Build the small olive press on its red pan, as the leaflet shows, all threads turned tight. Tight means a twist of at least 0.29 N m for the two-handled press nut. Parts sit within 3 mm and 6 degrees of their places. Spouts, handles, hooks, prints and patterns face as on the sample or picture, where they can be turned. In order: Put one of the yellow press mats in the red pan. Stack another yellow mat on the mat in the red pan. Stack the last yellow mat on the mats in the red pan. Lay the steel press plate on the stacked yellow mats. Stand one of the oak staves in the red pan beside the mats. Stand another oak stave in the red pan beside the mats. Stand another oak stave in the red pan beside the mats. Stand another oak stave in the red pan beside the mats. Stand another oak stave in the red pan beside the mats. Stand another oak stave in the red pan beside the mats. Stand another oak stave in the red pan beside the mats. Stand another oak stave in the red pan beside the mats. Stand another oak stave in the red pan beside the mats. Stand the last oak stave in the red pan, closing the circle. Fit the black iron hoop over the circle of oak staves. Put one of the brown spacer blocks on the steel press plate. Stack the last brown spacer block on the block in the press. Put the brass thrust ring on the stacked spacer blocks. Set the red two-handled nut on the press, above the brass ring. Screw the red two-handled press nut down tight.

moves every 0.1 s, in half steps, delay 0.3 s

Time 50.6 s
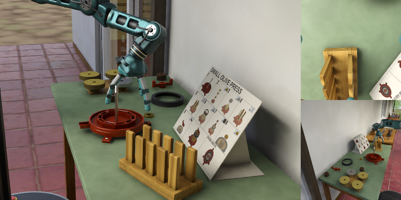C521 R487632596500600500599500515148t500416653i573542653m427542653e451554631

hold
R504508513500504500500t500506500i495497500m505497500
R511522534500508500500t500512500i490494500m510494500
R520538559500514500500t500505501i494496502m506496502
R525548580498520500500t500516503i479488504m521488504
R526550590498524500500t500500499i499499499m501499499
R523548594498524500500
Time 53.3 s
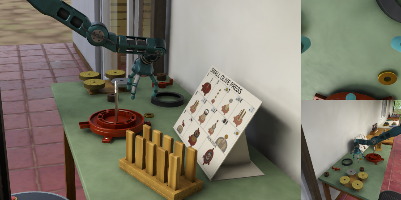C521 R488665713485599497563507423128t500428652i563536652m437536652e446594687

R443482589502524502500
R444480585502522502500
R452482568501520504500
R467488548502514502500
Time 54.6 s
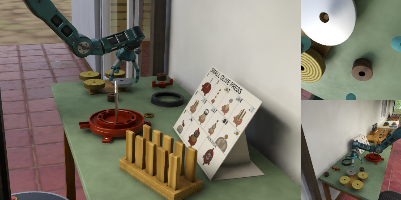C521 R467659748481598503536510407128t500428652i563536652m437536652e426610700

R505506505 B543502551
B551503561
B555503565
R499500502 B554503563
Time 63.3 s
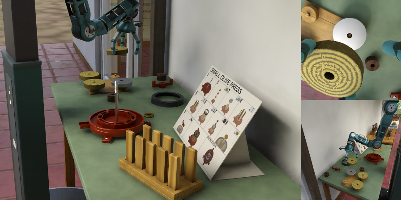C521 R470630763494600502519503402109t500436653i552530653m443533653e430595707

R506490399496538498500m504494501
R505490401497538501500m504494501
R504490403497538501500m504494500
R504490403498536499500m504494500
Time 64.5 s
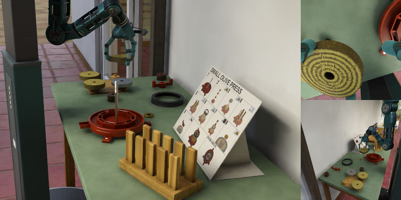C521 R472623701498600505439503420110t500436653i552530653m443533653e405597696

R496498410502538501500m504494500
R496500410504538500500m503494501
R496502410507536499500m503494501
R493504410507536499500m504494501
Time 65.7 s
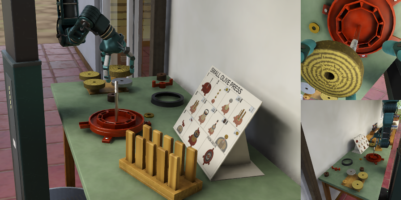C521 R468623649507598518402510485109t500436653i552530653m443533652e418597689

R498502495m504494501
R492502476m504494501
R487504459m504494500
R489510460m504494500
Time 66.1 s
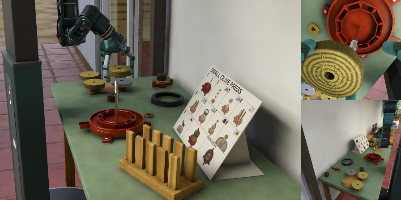C521 R468623649507598517402510485110t500436653i551530653m443533653e418597689

R493516474m504494500
R497516489m503494501
R500514500500500500500m503494501
R501516503m504494501
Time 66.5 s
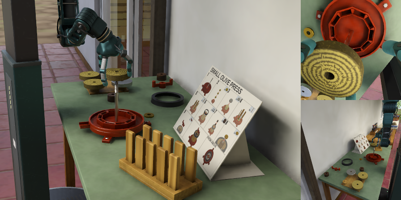C521 R465625642507598518402510485109t500436653i551530653m443533653e419596685

R500520500m504494500
R500534500m504494500
R500552500m504494500
R500564500m504494501
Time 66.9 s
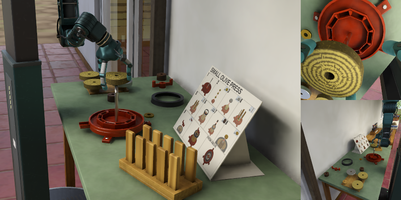C521 R465629641507598518402510485110t500436653i551530653m443533653e419597685

R500570500m504494501
R500570500m504494501
R500570500m504494501
R500572500m504494501
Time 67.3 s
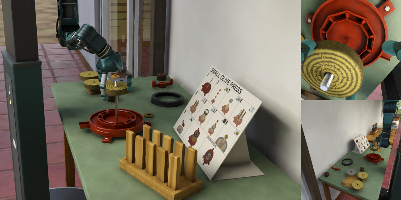C521 R465641641507598518402510485110t500436653i551530653m443533653e418597687

R500572500m504494501
R500566500m504494500
R500560500m504494500
R500544500m504494500
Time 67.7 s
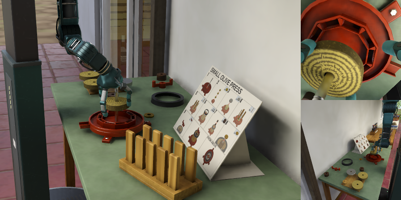C521 R465657641507598518402510485110t500436653i551530653m443533653e417597688

R500524500m503494501
R500510500m503494501
Rm504494501
Ri501501500m504494501
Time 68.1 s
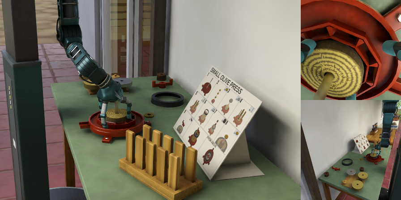C521 R465668641507598518402510485109t500436653i551530653m443533653e418597687

Rm504494501
Rt500497500i500500499m497501500
Rt500496499i500500499m497502499
Rt500495499i501500500m496502499
Rt500496499
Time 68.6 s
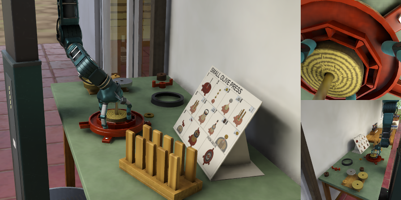C521 R465669641507598518402509485109t500436653i550529653m443533653e418597686

Rt500499501
Rt500501501m498501500
Rt500501501
Rt500499500
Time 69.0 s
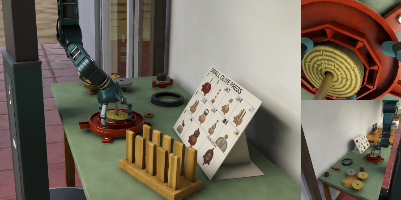C521 R465669641507598518402510485113t500431652i550529653m441534652e418597686

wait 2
R499472502m498501500
R500446500500498500500i501500500m499500500
R500442500502486501500t500498500i507504500m498501500
R504448502503474504500t500496500i512507499m495503500
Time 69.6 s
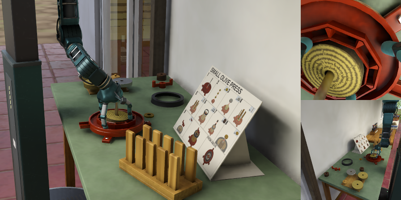C521 R465669641507598518402509485114t500430653i550529653m441534652e418597686

R511448508500466504500t500497500m496502500
R518448518498464504500t500499500m499501500
R520450531495464504500
R522450543495464504500
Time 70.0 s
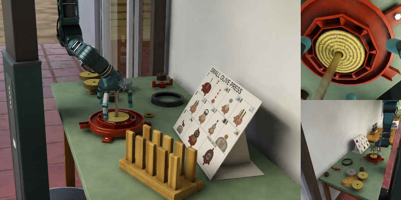C521 R466656642503598519404508472125t500428653i558534653m437536653e418597686

R524454558495464504500
R523462568494466503500
R516472581495466502500
R508480592496464500500
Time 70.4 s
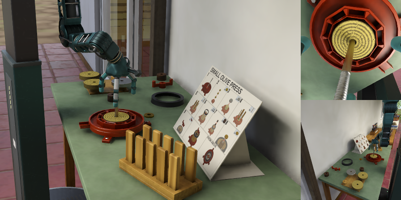C521 R470645649495599515416504447128t500427653i562536652m437536653e421596685

R501490602496464498500
R494500605498466499500
R487508606501468498500
R482512603503468499500
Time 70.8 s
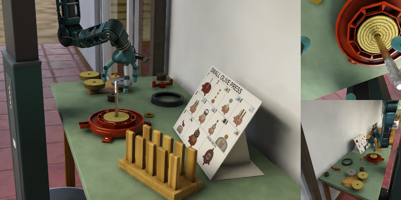C521 R473639668491599507433499426128t500427653i562536652m437536653e418597691

R478516602504470497500
R474518601504470497500
R471518602504470500500
R471520602504468500500
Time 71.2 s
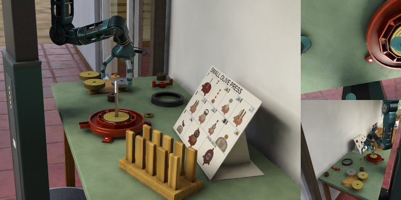C521 R470640688490599504451499413128t500427653i562536652m437536653e409597697

R470522600504468500500
R470522600506470501500
R468524599505470503500
R466524599505470503500
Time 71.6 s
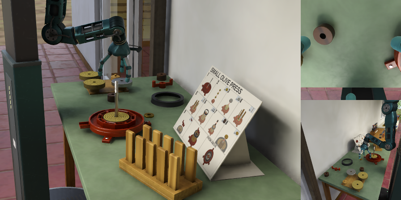C521 R463645713489599503477500403128t500427653i562536652m437536653e400596695

R464524599506470501500
R462522598506470501500
R461522599505472503500
R461522599505472503500
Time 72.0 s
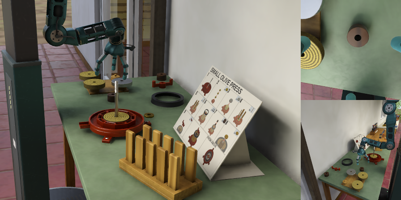C521 R456650735487599502500502400128t500427653i562536652m437536653e402596689

R461522599505472503500
R461520599504472505500
R461520599504472505500
R461520599504472505500
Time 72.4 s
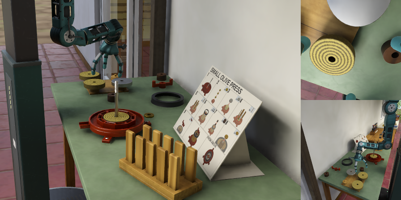C521 R447654756486599501523504403128t500427653i562536652m437536653e411597691

R463518596504474505500
R466516591504476505500
R474512567505482503500
R484506544504490502500
